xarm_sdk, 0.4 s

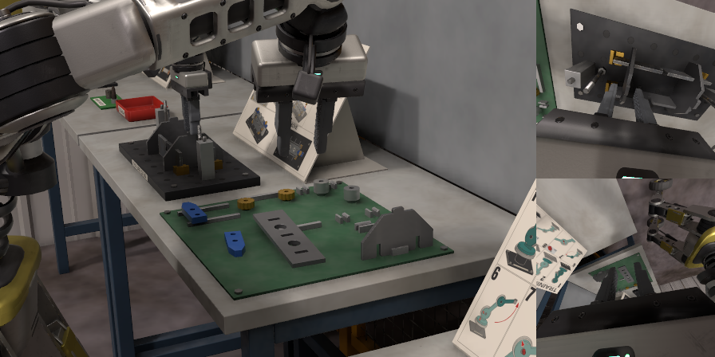R 399 -278 1128, -4 40 -92, -100 -8 1, 30. L 267 572 928, 0 0 -100, -30 95 0, 30. Base. Camera 294 -1198 1395, 7 95 -32, 100 -8 -4
right.set_servo_cartesian([398.7, -278.1, 1128.2, 179.5, 23.7, -85.7])
right.set_gripper_position(231)
left.set_servo_cartesian([267.3, 571.8, 928.0, -179.8, 0.2, -162.5])
left.set_gripper_position(231)
base.move(0.0, 0.0, 0.0)

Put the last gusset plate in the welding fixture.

right.set_servo_cartesian([398.7, -278.2, 1128.2, 179.5, 23.7, -85.7])
left.set_servo_cartesian([302.1, 520.4, 982.3, -179.8, 0.1, -162.5])
base.move(-0.3, 0.0, 0.0)
